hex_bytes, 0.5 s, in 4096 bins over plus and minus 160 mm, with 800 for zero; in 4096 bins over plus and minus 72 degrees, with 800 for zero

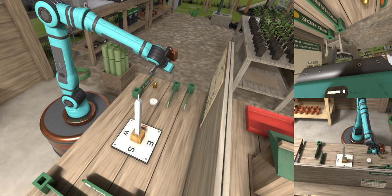R 169 505 812, 48 72 50, -72 0 70, 40. Camera 712, 3 68 74, 100 -5 0

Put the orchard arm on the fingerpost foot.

93F677BCC6CA7EB6BFA30
